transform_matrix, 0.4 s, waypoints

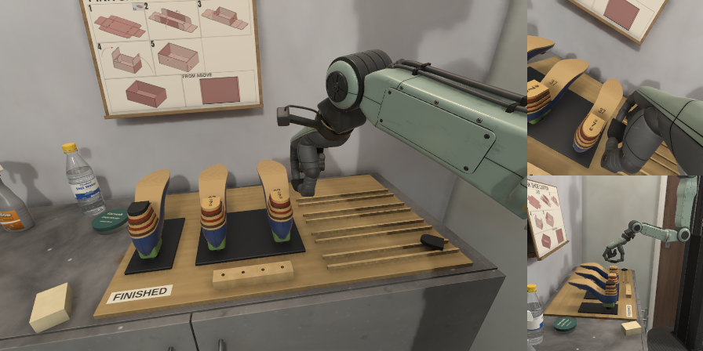R 540 -5 158, 5 12 -99, 93 -38 0, 22, tips 23 27 129, 23 83 130, 8 54 76, -14 51 68. Base. Camera 144 282 423, 80 -41 -43, -47 -88 -5
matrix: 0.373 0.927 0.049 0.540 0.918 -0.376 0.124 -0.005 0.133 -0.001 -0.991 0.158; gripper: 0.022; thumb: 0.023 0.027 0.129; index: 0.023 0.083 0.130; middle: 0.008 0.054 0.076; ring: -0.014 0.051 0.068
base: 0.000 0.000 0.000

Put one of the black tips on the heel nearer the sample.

matrix: 0.373 0.927 0.048 0.582 0.917 -0.376 0.132 0.103 0.140 -0.005 -0.990 0.182; gripper: 0.007; thumb: 0.023 0.036 0.126; index: 0.024 0.074 0.127; middle: 0.008 0.053 0.076
